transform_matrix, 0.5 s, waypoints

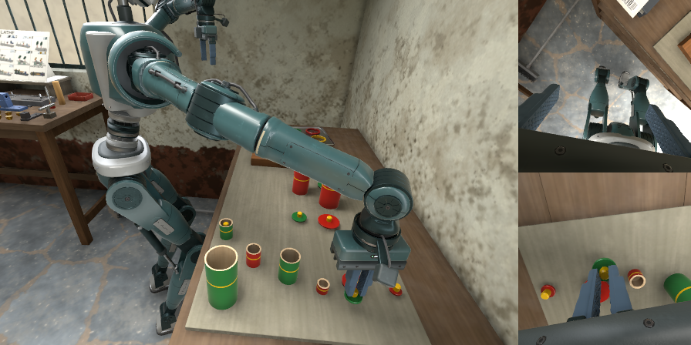R 296 -764 896, -1 -1 -100, -91 41 0, 12. L 313 163 1160, 0 0 -100, 0 -100 0, 110. Base. Camera -18 -962 1321, 40 76 -51, 90 -44 4
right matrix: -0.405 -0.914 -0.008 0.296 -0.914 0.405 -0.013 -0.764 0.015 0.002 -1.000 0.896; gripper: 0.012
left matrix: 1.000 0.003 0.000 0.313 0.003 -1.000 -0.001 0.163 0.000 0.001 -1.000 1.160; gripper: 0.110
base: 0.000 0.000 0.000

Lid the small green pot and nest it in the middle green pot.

right matrix: -0.415 -0.910 -0.009 0.259 -0.910 0.415 -0.003 -0.691 0.006 0.007 -1.000 0.956; gripper: 0.000
left matrix: 1.000 0.003 -0.001 0.313 0.003 -1.000 -0.001 0.163 -0.001 0.001 -1.000 1.160
